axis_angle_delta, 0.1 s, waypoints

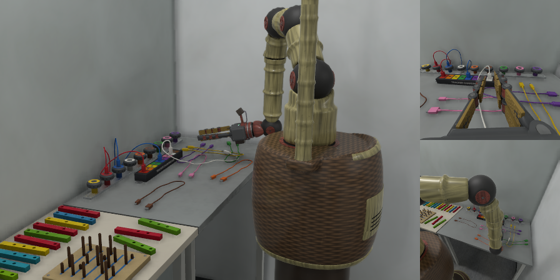R 593 -276 111, 93 33 -19, 33 -94 1, 23. Base. Camera -595 1581 734, 51 -82 -28, -85 -53 0

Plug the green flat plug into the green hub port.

position: -1.3 -3.6 1.4; rotation: -0.32 0.63 0.71 19.4; gripper: 2.9
base: 0.0 -0.1 0.0
